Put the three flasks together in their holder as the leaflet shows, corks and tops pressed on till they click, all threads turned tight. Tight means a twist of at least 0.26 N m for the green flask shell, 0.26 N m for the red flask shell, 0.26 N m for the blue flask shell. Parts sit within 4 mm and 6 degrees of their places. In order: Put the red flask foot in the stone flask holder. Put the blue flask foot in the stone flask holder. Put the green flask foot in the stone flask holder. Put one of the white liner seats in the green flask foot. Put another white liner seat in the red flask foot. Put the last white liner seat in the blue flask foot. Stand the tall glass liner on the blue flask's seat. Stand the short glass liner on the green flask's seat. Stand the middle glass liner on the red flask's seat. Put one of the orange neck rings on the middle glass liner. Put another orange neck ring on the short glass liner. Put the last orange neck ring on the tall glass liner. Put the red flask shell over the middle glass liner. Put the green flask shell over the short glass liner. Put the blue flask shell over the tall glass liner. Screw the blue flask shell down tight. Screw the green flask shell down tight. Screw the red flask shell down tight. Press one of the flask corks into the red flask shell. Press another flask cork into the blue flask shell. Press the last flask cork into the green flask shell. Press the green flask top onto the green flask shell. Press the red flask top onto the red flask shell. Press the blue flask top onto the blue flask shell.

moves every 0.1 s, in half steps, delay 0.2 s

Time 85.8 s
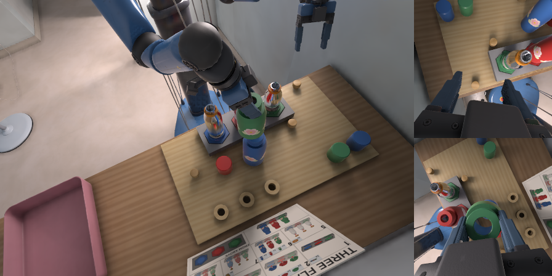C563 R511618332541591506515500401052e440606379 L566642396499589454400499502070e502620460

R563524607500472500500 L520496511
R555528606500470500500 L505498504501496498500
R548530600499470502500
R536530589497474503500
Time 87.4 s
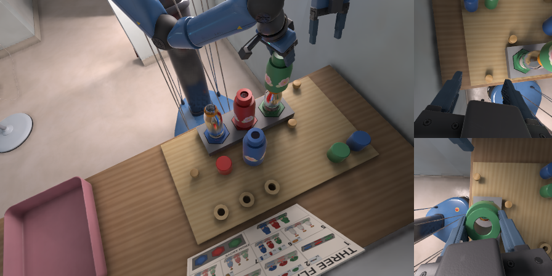C563 R536628377532592523558500419052e451606394 L576641402505591458401500489070e507620457

R500518500
R500540500
R499556502
R498564499
R498570499
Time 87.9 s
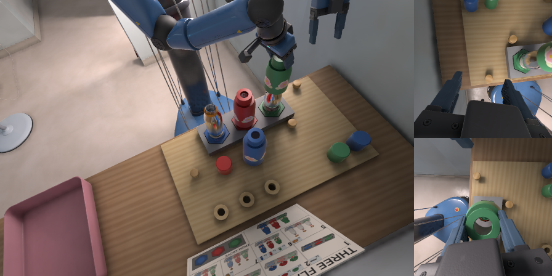C563 R536632377532592523558500419052e449607395 L576641402505591458401500489070e507620457

R500568500
R499564502
R499558502
R500550500
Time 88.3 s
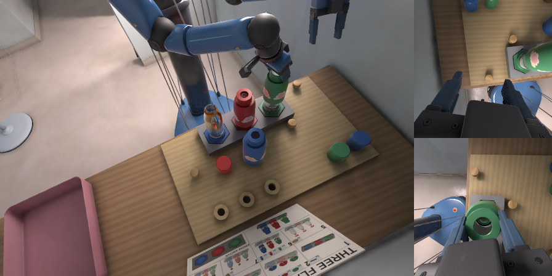C563 R536647377532592523558500419052e446609396 L576641402505591458401500489070e507620457

R500544500
R498534499
R497524500
R499516502
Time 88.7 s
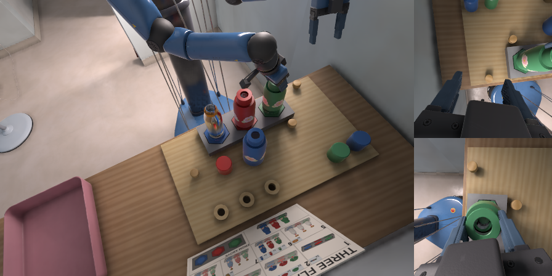C563 R536658377532592523558500419052e445610397 L576641402505591458401500489070e507620457

R500510500
hold
hold
hold
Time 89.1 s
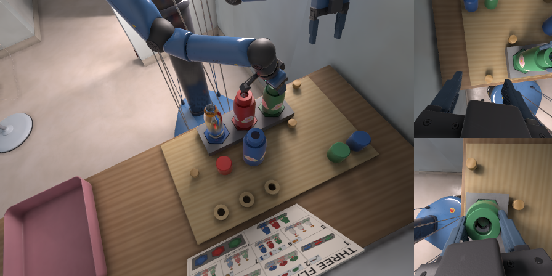C563 R536663377532592523558500419052e445610397 L576641402505591458401500489070e507620457

hold
R500502500500512500500
R500504500500524500500
R501504498501538498500
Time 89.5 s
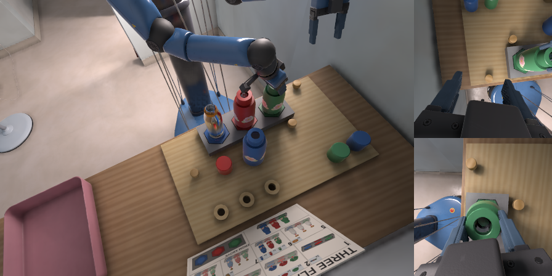C563 R536663377532592523557500418052e445610397 L576641402505591458401500489070e507620457

R500504497500552500500
R501504498500562500500
R500504497500566500500
R500504497501564498500
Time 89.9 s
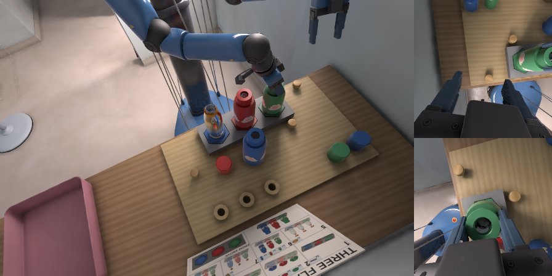C563 R536663376537592511528500404052e441612400 L576641402505591458401500489070e507620457

R500504497501562498500
R500504497500552500500
R500504497500540500500
R498502499500528500500
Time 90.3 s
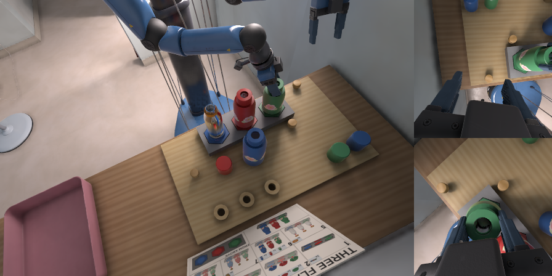C563 R536663376539592493482500402052e438614404 L576641402505591458401500489070e507620457

R498502499500516500500
hold
hold
R500504500500502500518
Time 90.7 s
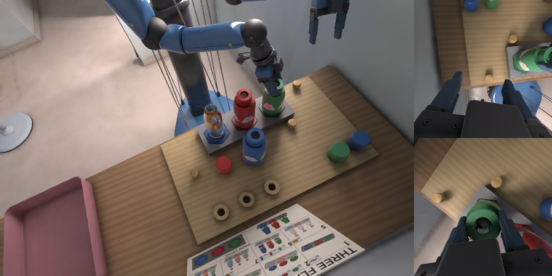C563 R536663375537592487466500406052e438615406 L576641402505591458401500489070e507620457

hold
hold
hold
hold
R500498500
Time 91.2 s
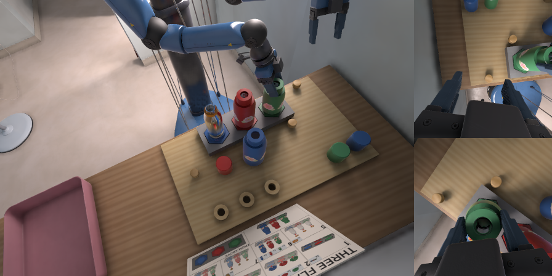C563 R536664376536592486465500406066e438614406 L576641402505591458401500489070e507620457

R500494500
R499482502
R500466500
R498458499
